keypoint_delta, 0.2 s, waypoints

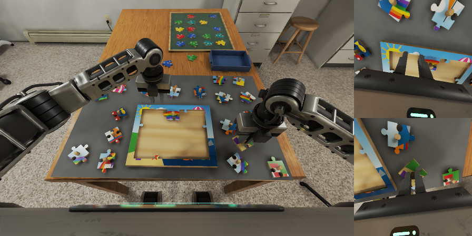R 222 434 196, 1 100 0, 100 -1 -5, 10. L -78 444 368, 0 100 2, 100 1 -8, 26. Base. Head 0 57. Camera 514, 0 84 54, 100 0 0

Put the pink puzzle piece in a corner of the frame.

R438500497509499493488500502 L464500521499500502499500502 B500500500
